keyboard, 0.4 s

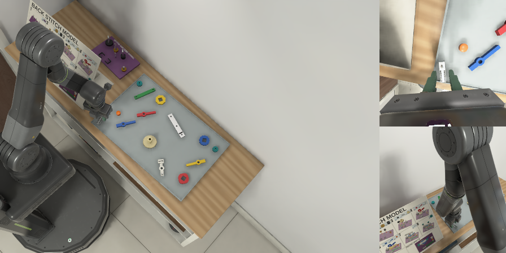R -232 1485 633, 0 100 0, 92 0 -38, 30. Base. Camera 2376, 10 92 37, 99 -11 0

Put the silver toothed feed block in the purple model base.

> f13
